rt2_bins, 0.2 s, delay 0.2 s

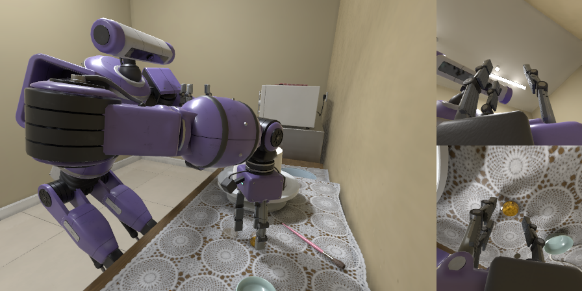R 605 -124 41, 0 0 -100, 58 -81 0, 62. L 340 87 367, 0 0 100, 62 78 0, 62. Camera 684 -588 391, -35 90 -27, 93 37 3

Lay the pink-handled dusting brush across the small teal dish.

0 136 126 153 127 128 114 187 128 128 128 128 128 128 133
